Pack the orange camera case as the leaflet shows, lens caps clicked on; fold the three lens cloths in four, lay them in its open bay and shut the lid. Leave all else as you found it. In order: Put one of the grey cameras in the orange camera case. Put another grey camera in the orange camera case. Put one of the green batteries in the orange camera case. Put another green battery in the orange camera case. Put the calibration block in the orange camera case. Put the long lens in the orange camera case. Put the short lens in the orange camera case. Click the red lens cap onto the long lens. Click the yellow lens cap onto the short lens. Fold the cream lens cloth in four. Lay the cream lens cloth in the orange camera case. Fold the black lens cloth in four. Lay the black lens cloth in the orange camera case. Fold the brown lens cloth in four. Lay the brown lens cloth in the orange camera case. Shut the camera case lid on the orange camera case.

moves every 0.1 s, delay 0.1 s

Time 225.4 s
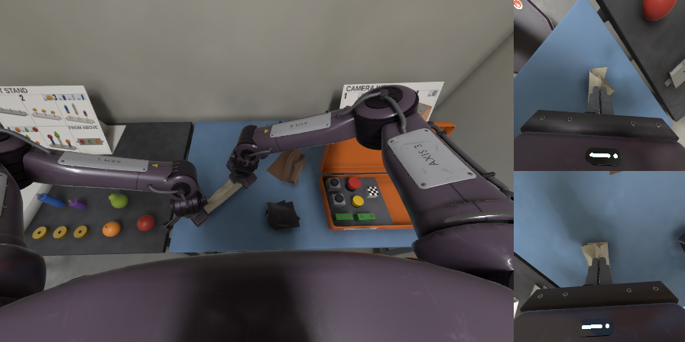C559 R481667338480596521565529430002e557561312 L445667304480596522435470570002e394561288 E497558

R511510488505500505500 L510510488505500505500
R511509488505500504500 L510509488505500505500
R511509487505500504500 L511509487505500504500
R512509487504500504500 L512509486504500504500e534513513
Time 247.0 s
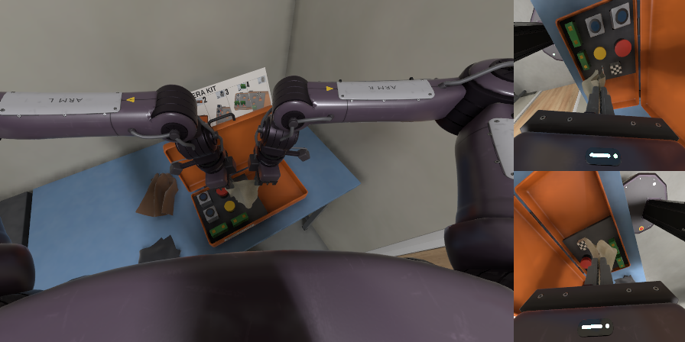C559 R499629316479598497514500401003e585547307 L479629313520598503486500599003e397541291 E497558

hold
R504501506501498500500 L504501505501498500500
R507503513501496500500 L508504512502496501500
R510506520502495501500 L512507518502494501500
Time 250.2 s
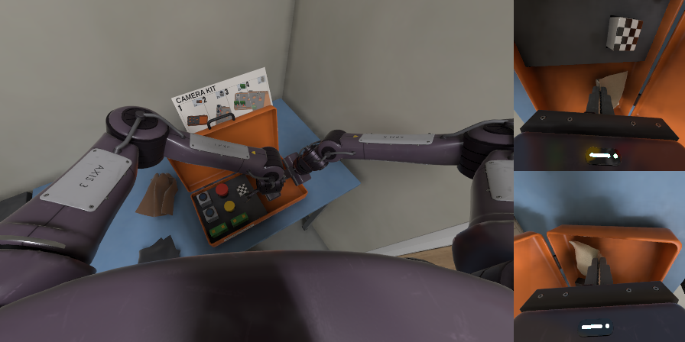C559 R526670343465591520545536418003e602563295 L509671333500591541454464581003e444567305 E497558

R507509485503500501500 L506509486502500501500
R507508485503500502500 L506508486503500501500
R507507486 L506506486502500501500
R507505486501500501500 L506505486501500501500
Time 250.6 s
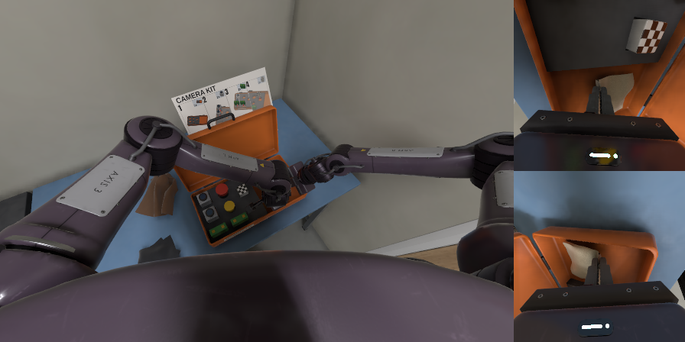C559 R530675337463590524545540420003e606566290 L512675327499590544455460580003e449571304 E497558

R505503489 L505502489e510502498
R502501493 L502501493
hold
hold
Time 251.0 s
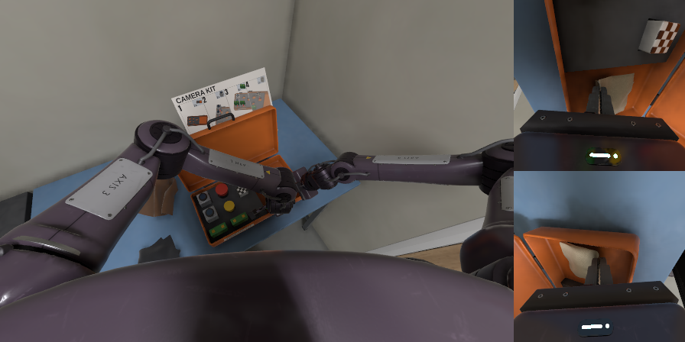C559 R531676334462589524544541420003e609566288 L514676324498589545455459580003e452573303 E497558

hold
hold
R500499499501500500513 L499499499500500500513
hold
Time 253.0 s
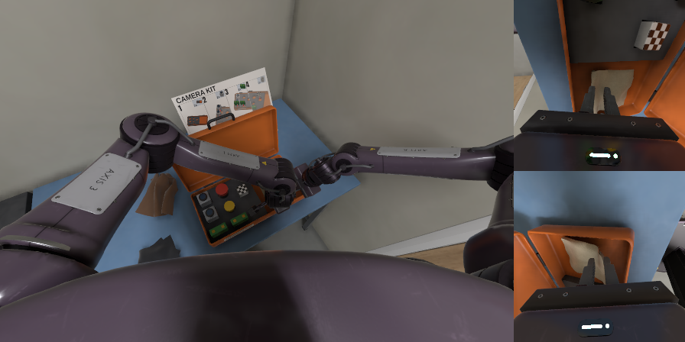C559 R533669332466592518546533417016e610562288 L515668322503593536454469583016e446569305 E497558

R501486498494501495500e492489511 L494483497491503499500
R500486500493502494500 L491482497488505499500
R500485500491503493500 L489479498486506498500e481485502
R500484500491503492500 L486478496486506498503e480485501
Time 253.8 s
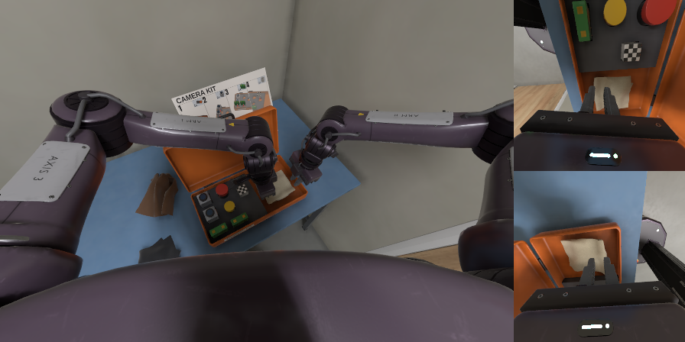C559 R535655331486599497540503408022e601553297 L501651317508600503469499595023e427557305 E497558

R508482492498510495500 L457488484498507504500
R509483491500511497505 L458489484499506504505
R508487491501510497500 L463492486499505504500e477484493
R507489493501508497503 L470493489499505503500e485479493
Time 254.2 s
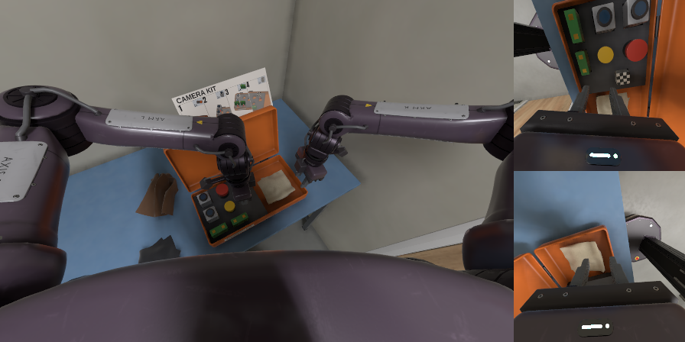C559 R539648328491600497526500403037e603551296 L485647311503600501477499597038e416554302 E497558

R505492495501506498500 L478495492499504502500e490483495
R503494496500504499500 L485497494499502502500e491493496
R502498497500502500500 L493498496e495500498
L498499498500500500503e500499500
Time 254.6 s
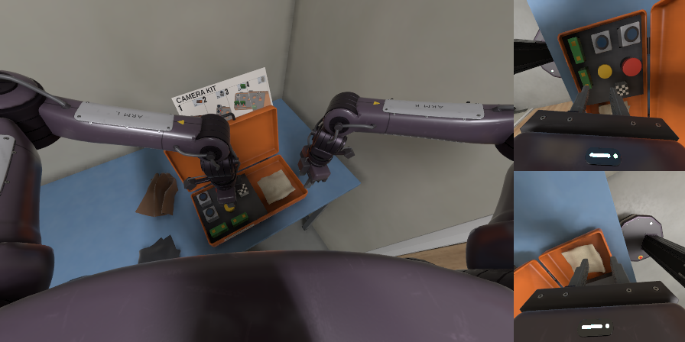C559 R541644326493600499518500402040e605548294 L477644309500600500482500598038e410546300 E497558

Le502497501
hold
R499500498 L499500499
hold
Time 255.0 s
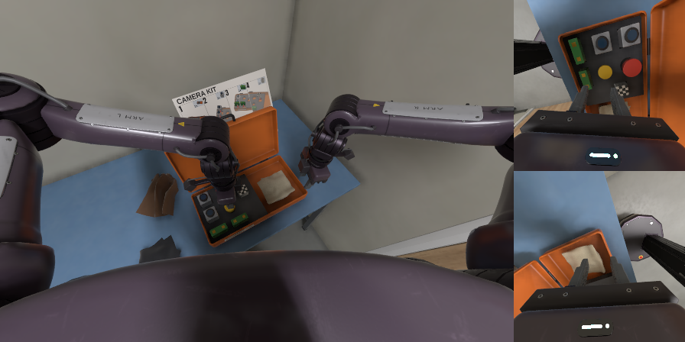C559 R541646326493600499518500402040e606550293 L477646308500600500482500598041e410548300 E497558

hold
hold
B499503503
B496511513
B492523527
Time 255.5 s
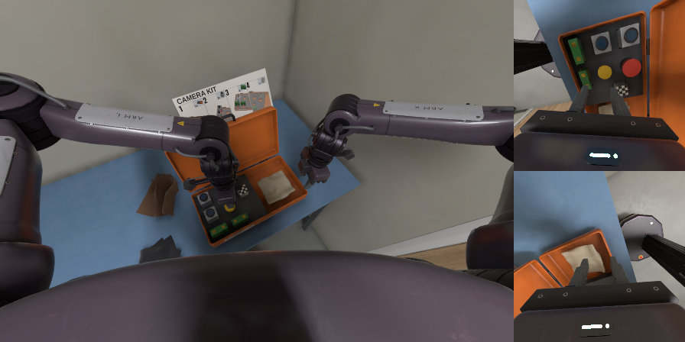C559 R541646326493600499518500402040e605550293 L476646309500600500482500598041e409548299 E497558

B488535540
B484544551
B481551560
B479556565
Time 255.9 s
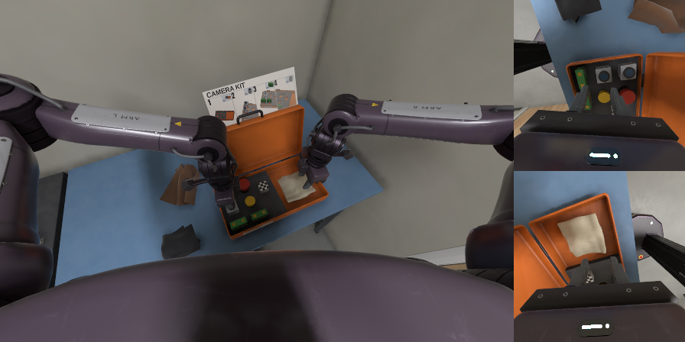C559 R539646326493600499518500402040e599549295 L475646308500600500482500598041e402547294 E497558

B479557567
B479555566
B480552562
B482547555
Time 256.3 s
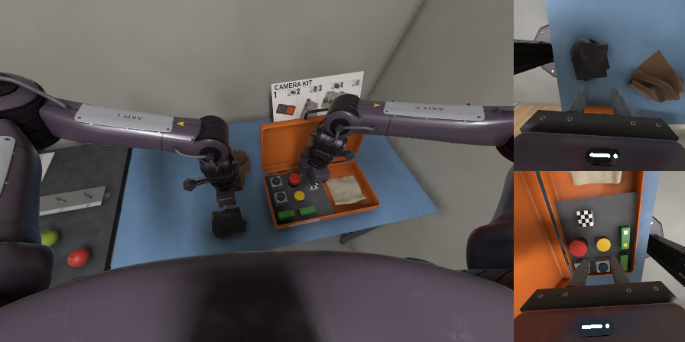C559 R541646326493600499518500402040e607550293 L477646308500600500482500598041e411547299 E497558

B486538545
B490528534
B494517520
hold
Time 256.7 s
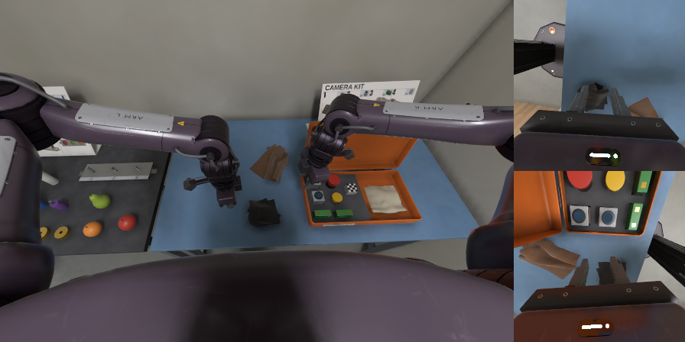C559 R542646327494600499518500402040e608550294 L478646309501600500482500598041e412548300 E497558

hold
hold
hold
hold
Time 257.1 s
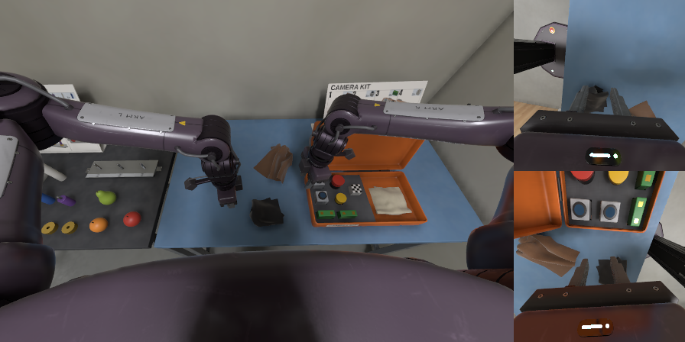C559 R541646326493600499518500402040e605550293 L477646309500600500482500598041e409548300 E497558

hold
hold
hold
hold
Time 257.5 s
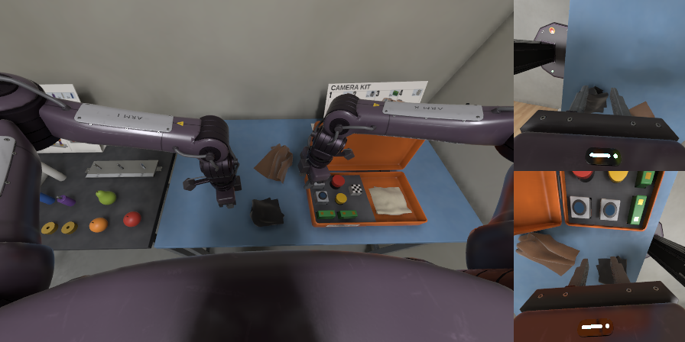C559 R541646326493600499518500402040e606550294 L477646309500600500482500598041e410548300 E497558

R503500498 L507502501
R505500496500500499497 L513505502500500500497
R507500495500501499500 L519508504
R510500495500501499500 L526511506
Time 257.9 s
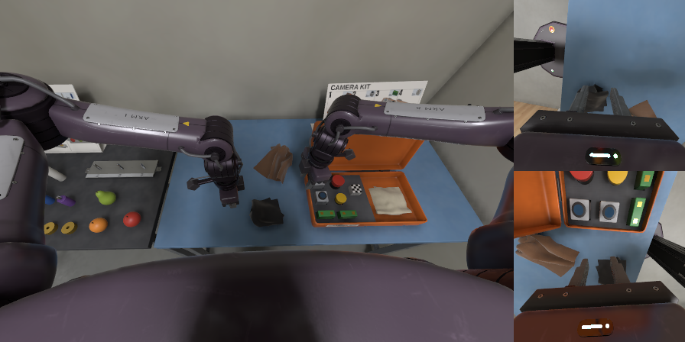C559 R542646326494600499518500402040e607550292 L481648310500600500482500598041e415549302 E497558

R513500494500501498500 L533514507
R514500493500501498496 L537516508
R515501492501501498500 L539516509501501500496
R515501492501502498500 L540516509e543510505
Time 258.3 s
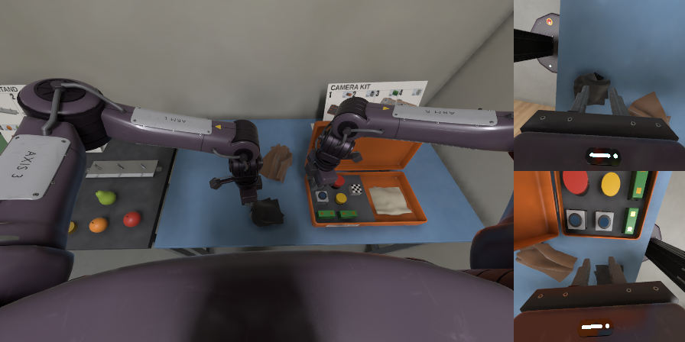C559 R547647324496600499516500401033e609550290 L493654313500600500482500598038e427554305 E497558

R515500492500502498500 L539517509500500500497
R514500492500501498497 L537519509500500500496
R511501494500501498500 L531523507
R508502496 L522526504
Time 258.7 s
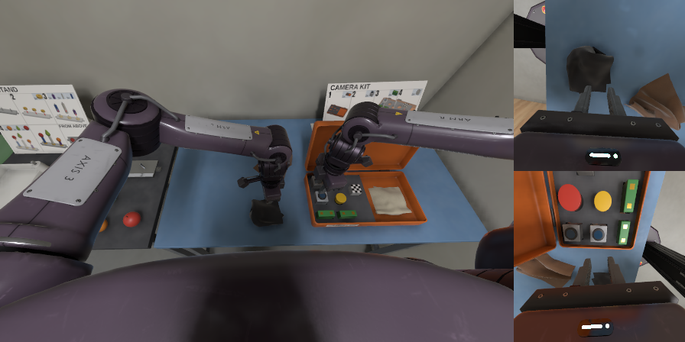C559 R554647321498600500514500401030e613550285 L511662318499600499483501598030e446560306 E497558

R505502497500500499500 L513527502
R502501498 L507525501501501499500
R500501499 L504518500
L502512499
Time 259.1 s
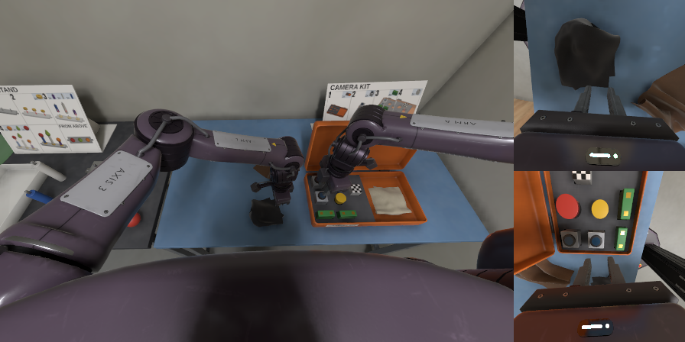C559 R557648320500600500514500401030e614550284 L519675320500600500484500599030e457569303 E497558

L501506498
hold
L499499499
hold
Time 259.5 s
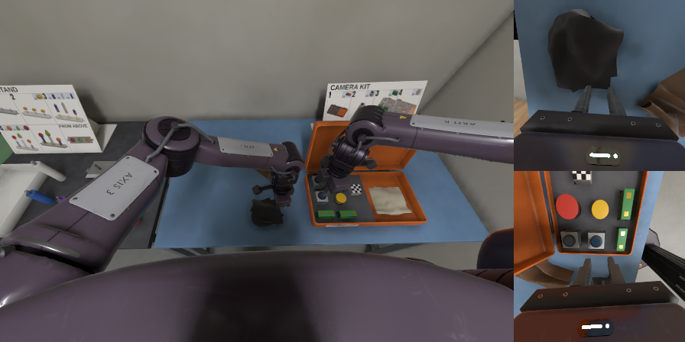C559 R557649320500600500514500401030e614550284 L520677319500600500484500599030e458570303 E497558

hold
hold
L498499499
hold
L498499499
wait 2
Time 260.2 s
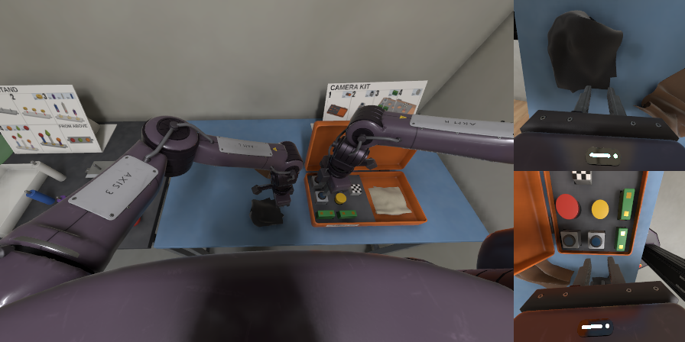C559 R557649320500600500514500401030e614550284 L519677320500600500484500599030e457570303 E497558

hold
L499503499
L500508499
L500510499
L499510500
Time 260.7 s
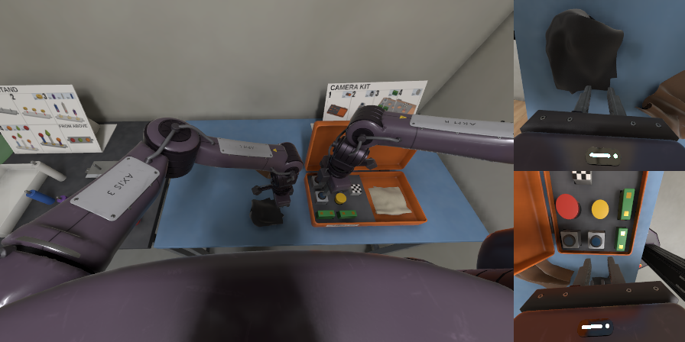C559 R557649320500600500514500401030e614550284 L519679320500600500484500599030e458571302 E497558

L500509500
L500507499e503511496
L499504499
hold
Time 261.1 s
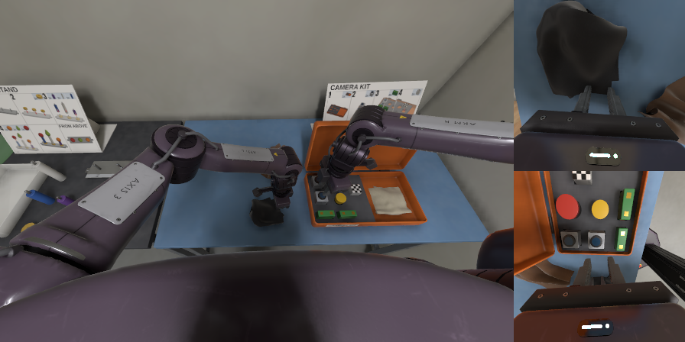C559 R557649320500600500514500401030e614550284 L520683320500600500484500599030e459575301 E497558

hold
hold
L499502499500500500495
hold
hold
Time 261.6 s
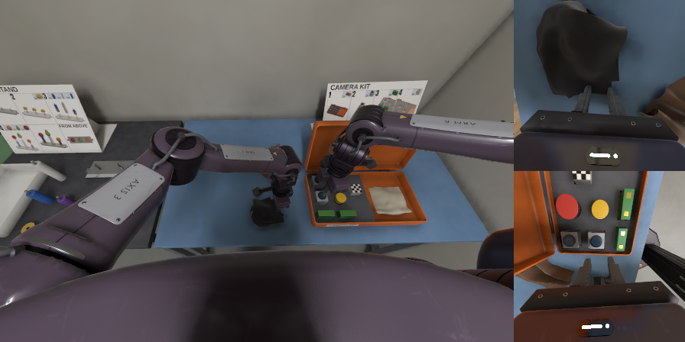C559 R557649320500600500514500401030e614550284 L520683320500600499484501599030e459575301 E497558

hold
R500499499 L498502499501499500505
L498502499501499500505
hold
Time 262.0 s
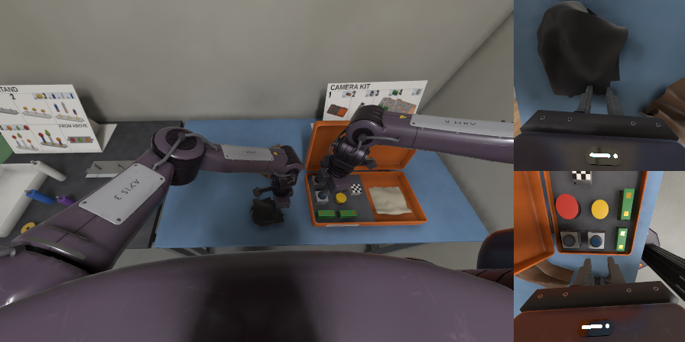C559 R557648320500600500514500401030e614550284 L520683320500600500483500599025e459575301 E497558

hold
L498502500501500500495
hold
L498502500501500500497
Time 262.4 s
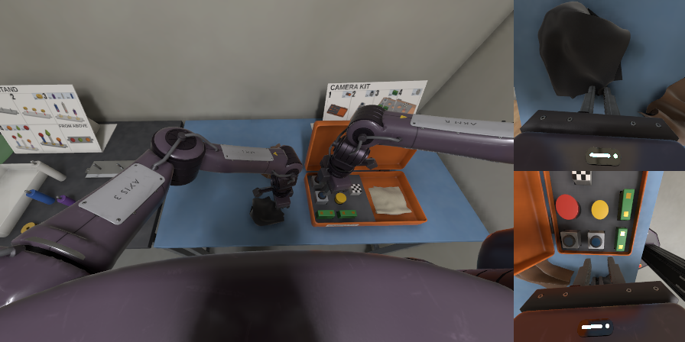C559 R557648320500600500514500401030e614550284 L520683320500600500483500599016e459575301 E497558

hold
hold
hold
L498502499500500500496
hold
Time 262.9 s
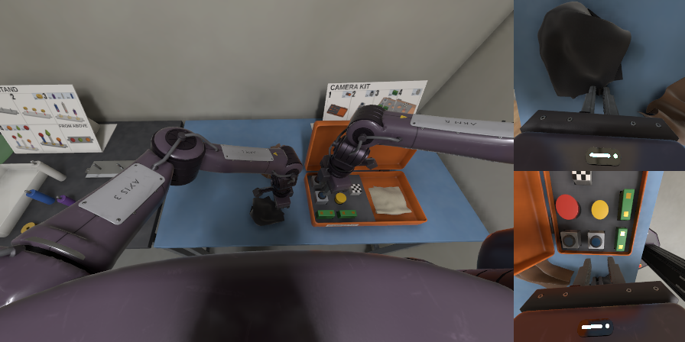C559 R557648320500600500514500401030e614550284 L520683320500600500483500599013e459575301 E497558

L498502500501500500497
hold
L498502500500500500497
hold
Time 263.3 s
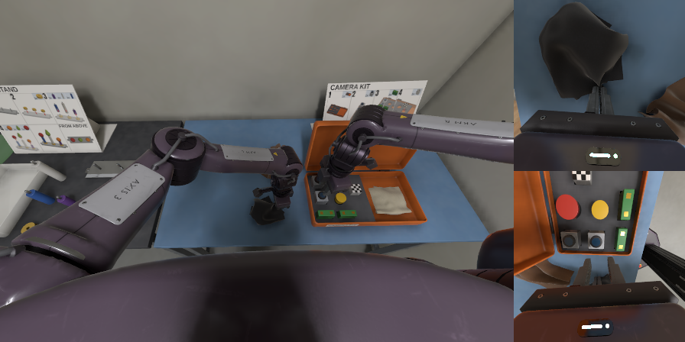C559 R557648320500600500514500401030e614550284 L520683320500600500483500599003e459575301 E497558

hold
L498502499501500500505
hold
hold
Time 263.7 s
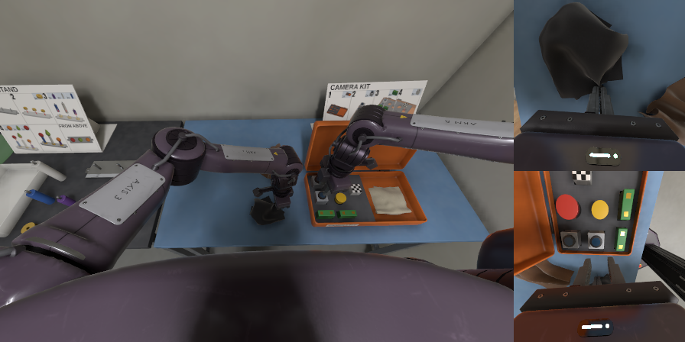C559 R557648320500600500514500401030e614550284 L520683320500600500483500599002e460575301 E497558

hold
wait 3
L497495498500501498500
L495488496501501497500
L494483495501501497500
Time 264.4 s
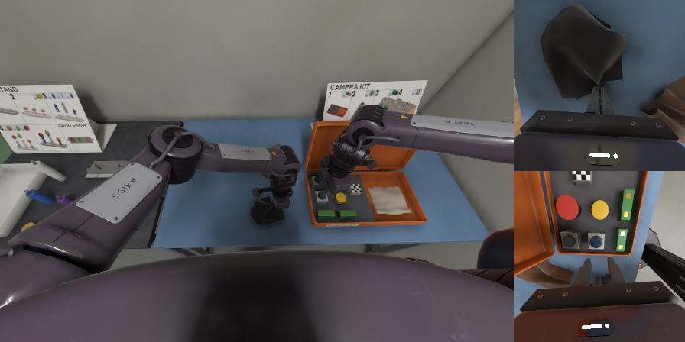C559 R557649320500600500514500401030e614550284 L519682319501600500484500599002e458575301 E497558

L494481493500502497500
L494481492500502497500
L492483492500502496500
L489486491500502496500
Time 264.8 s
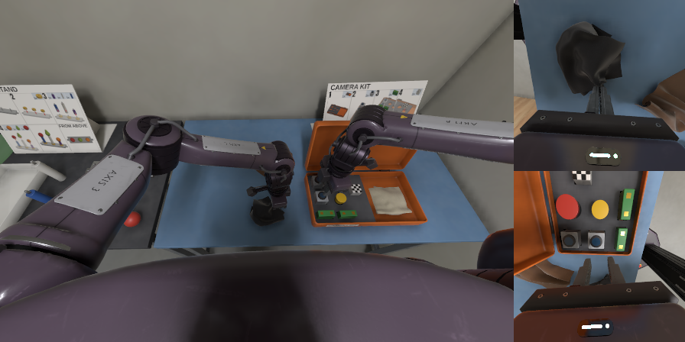C559 R557648320500600500514500401030e614550283 L517674317506600501486500599002e449571304 E497558

L487488490500503496500
L486489490501503496500
L485491489501503495500e475493500
R498500499 L484492488500503495500
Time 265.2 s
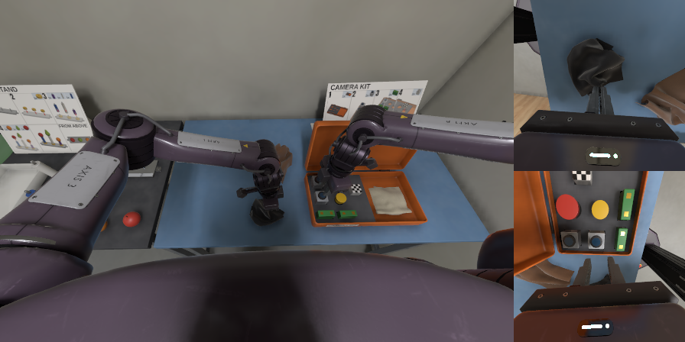C559 R557648320500600500514500401030e614550283 L512669313513599502490500600002e438568305 E497558

R497500499 L484493488500503495500
R494501499 L485494489500503496500
R491502499 L485496489500503496500
R489502500500498500500 L486498489500503496500
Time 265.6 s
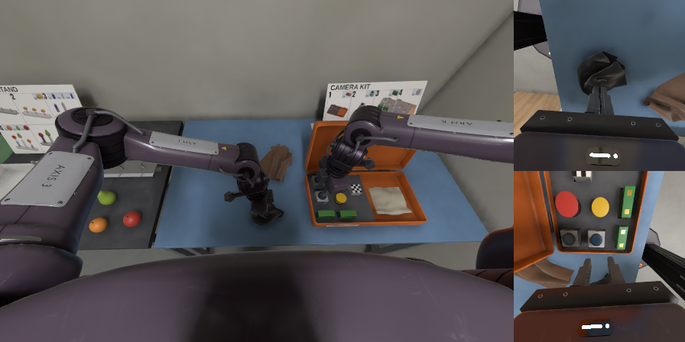C559 R556649320500600500513500401030e614551285 L505666308519598501495500600002e426565304 E497558

R487503501500497500500 L485500489500503496500
R484504501500497500500 L485501489500503496500
R482504501500497500500e485499516 L486502489500503496500
R480505501500497500500 L486503489500503496500
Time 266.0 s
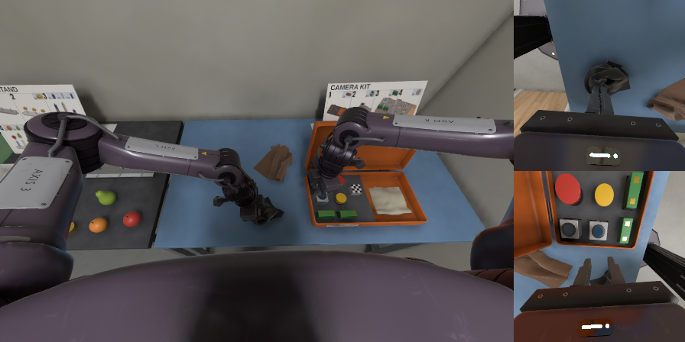C559 R549651321500600499518499402030e608551291 L498667303526597500500500600002e413565300 E497558

R480505501501497500500 L486503490500503496500
R483504500 L488503491500502497500
R488503500500498500500 L492502493500501498500
R494501499 L496501496500501499500
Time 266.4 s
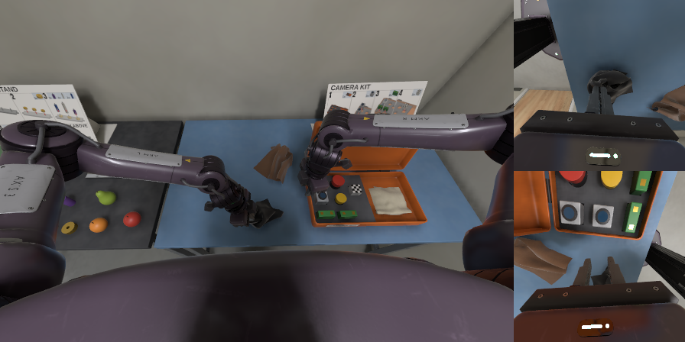C559 R543653321500600500521500402030e604552295 L494668300530595499503500600002e408566297 E497558

L499500498
R500499499
hold
hold
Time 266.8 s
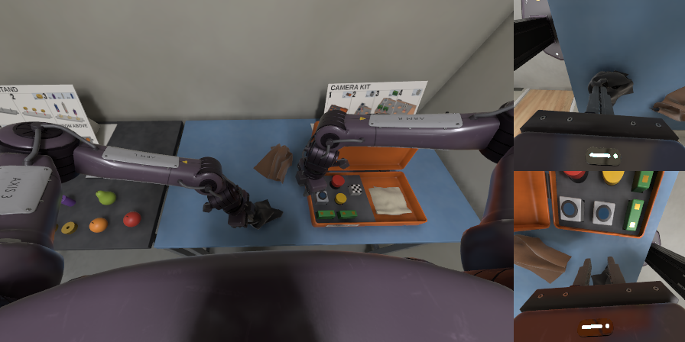C559 R541654322500600500522500403030e603553296 L493668299531595499504500600002e406566296 E497558

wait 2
R493502499500499501500
R486506499500498502497
R479509498499497503500
R472512498498496505500
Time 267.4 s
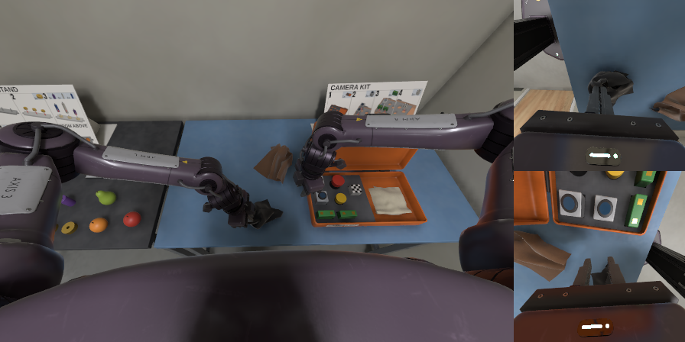C559 R538655322498600500524500403030e601554297 L493668299531595499504500600002e406566296 E497558

R465515498498495506500
R461517497498495507500
R463517497499495507496e478514511
R468517498499495506500e480512509
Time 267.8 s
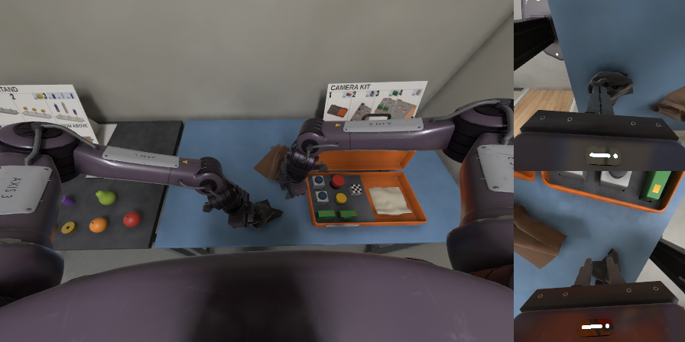C559 R524662321490599496531499405027e593560302 L493668299531595499504500600002e406566296 E497558

R476517498499497504500e482512507
R483519497500499502500
R488520498
R491520498
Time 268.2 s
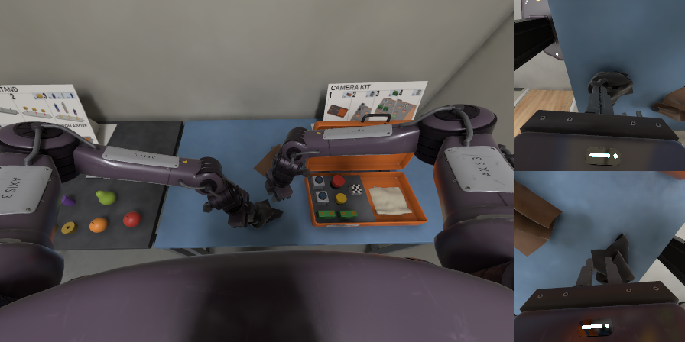C559 R512672320484598494535500406023e584567305 L494668299531595499504500600002e406566296 E497558

R494516498
R496511498
R498505499
hold
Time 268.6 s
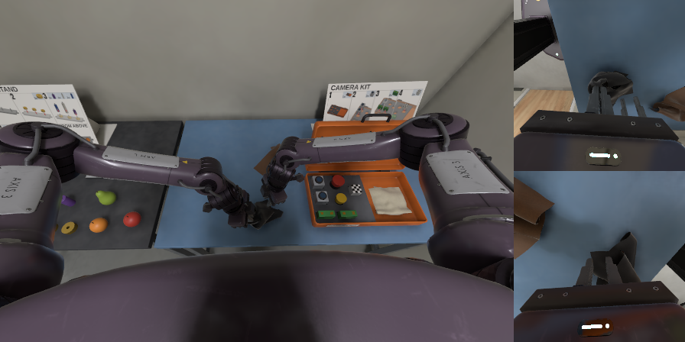C559 R510678320484598494535500406023e581570306 L494668299531595499504500600002e406566296 E497558

hold
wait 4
R501500499
hold
hold
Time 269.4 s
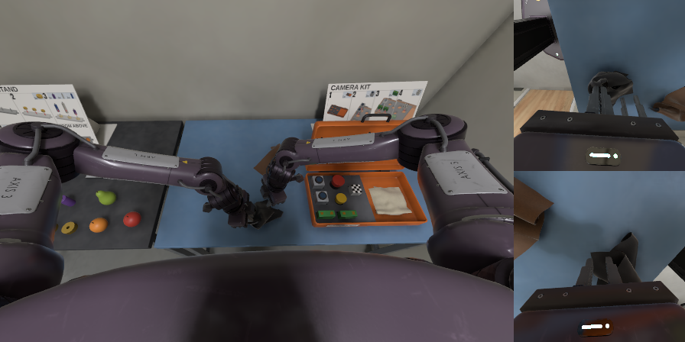C559 R510678320484598494535500406023e581570306 L494668299531595499504500600002e406566296 E497558

R500499499
R500501499
R500505500
R500508500
R500508500
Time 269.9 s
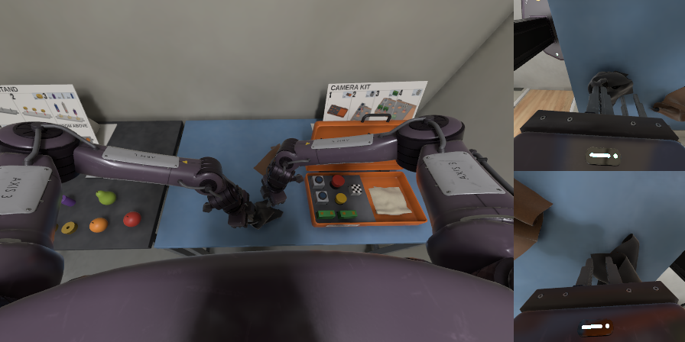C559 R510680321484598494535500406023e581571305 L494668299531595499504500600002e406566296 E497558

R500508500
R500507500
R501505500
hold
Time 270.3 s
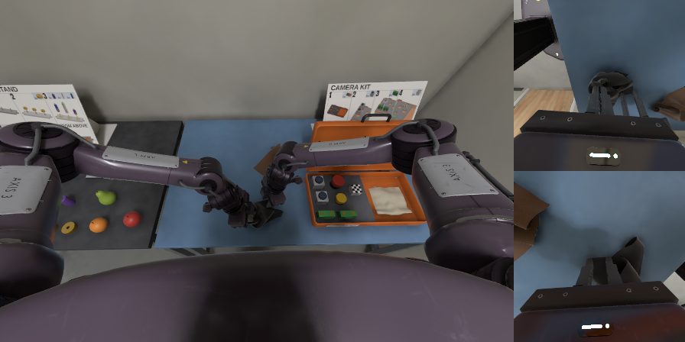C559 R510683321484598494535500406023e580573305 L494668299531595499504500600002e406566296 E497558

hold
hold
R501502499500500500495
hold
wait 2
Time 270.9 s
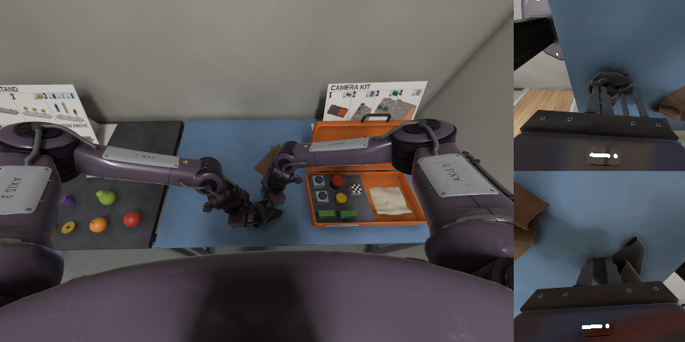C559 R510683321484598494535500406023e580573306 L494668300531595499504500600002e406566296 E497558

R501502498500500500495
hold
hold
R501502499500500500496
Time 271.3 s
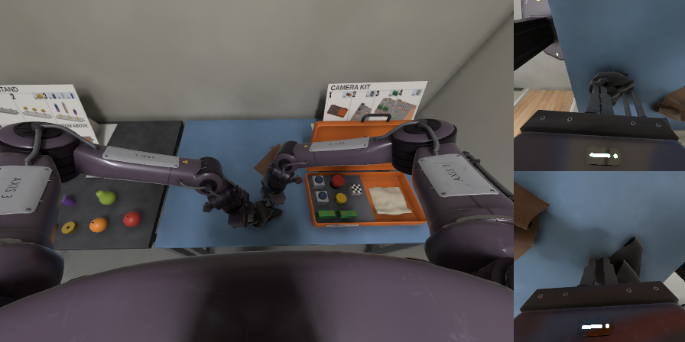C559 R510683321483598494535500406014e580573305 L494668299531595499504500600002e406566296 E497558

hold
R500502498500500500497
hold
R501502498500500500497
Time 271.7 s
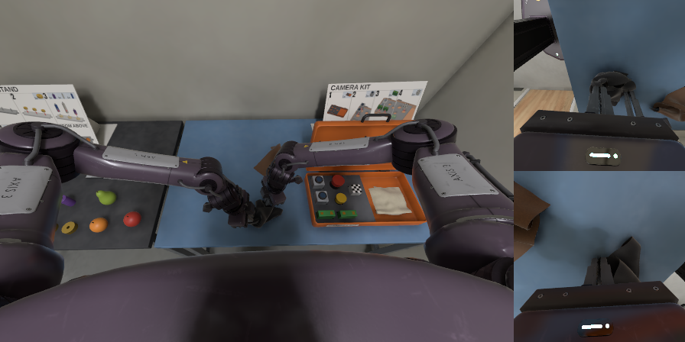C559 R510683321483598494535500406005e580573306 L494668300531595499504500600002e406566296 E497558

hold
hold
hold
R501497498
R501493498500500499509
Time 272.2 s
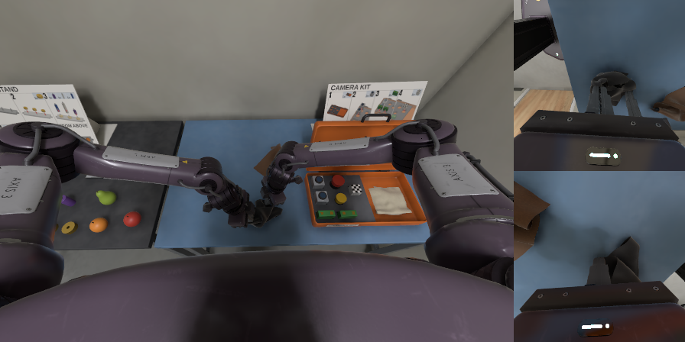C559 R510683321483598494535500406000e580573305 L494668300531595499504500600002e406566296 E497558

R500491499501500498500 L500499499
R500492498502500496517
R500493497502500495500
R500494496502500495516
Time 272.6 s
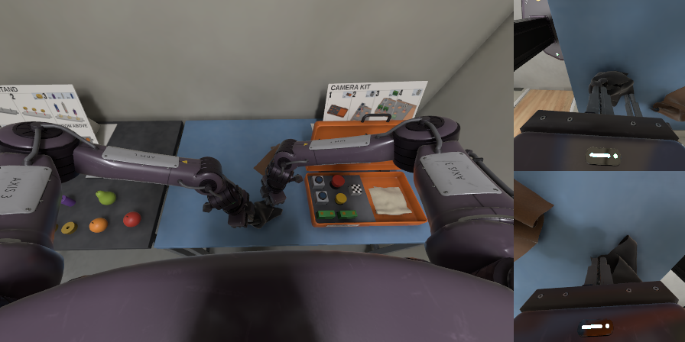C559 R510680321487599495535500406011e579571306 L493668299531595499504500600002e406566296 E497558

R500495497502500494500
R500495498502500494505e486495506
R500495498502500495500 Le502497502
R501497498501500497500
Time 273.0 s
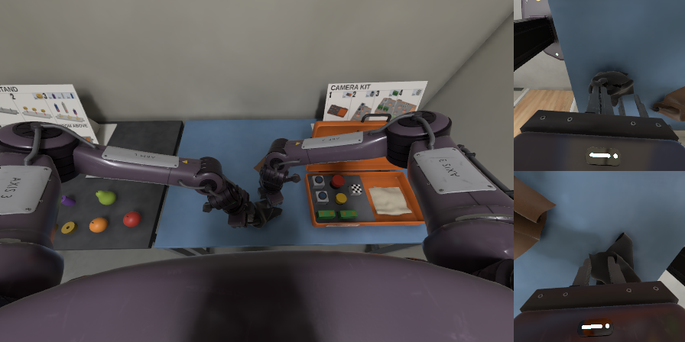C559 R510677320496600499535500406032e574569308 L493668299531595499504500600002e407565296 E497558

R500498498
R501499498500500499500
hold
hold
